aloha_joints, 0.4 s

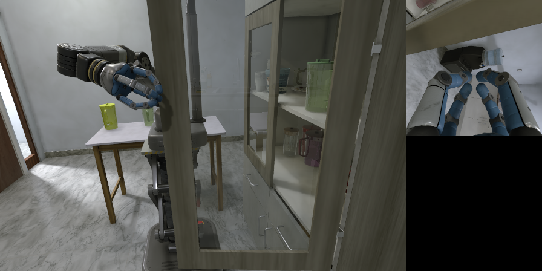R joints 21 50 41 69 85 -29, 585 11 583, 41 84 -36, 87 -23 45, 14, tips 0 -14 123, 13 0 123, 0 13 123, -13 0 123. Torso joints 279. Camera 1089 66 661, -94 9 -34, 11 99 -5
[0.369, 0.877, 0.722, 1.201, 1.484, -0.498, 0.11, 0.000, -0.014, 0.123, 0.013, 0.000, 0.123, 0.000, 0.013, 0.123, -0.013, 0.000, 0.123, 0.279]

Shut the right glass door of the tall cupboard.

[0.350, 0.859, 0.760, 1.199, 1.502, -0.553, 0.10, 0.000, -0.014, 0.123, 0.014, 0.000, 0.123, 0.000, 0.013, 0.123, -0.014, 0.000, 0.123, 0.279]
